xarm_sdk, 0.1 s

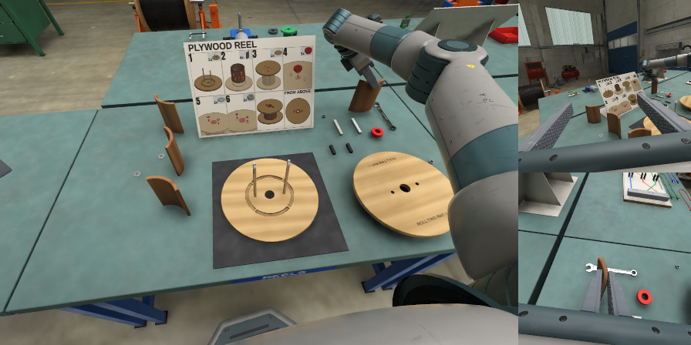R 748 -606 992, -10 -69 -72, -99 15 0, 11. L 453 323 1200, 75 -65 -7, -65 -76 5, 128. Base. Camera 128 -20 1446, 59 -16 -79, -26 -97 0
right.set_servo_cartesian([748.3, -606.0, 991.6, -179.8, -44.1, -98.8])
right.set_gripper_position(75)
left.set_servo_cartesian([452.7, 323.1, 1199.9, 145.0, -85.0, -5.8])
left.set_gripper_position(850)
base.move(0.0, 0.0, 0.0)

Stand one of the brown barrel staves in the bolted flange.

right.set_servo_cartesian([747.8, -605.6, 1012.2, -179.8, -44.1, -98.9])
right.set_gripper_position(2)
left.set_servo_cartesian([452.4, 323.4, 1200.0, 145.5, -85.1, -6.3])
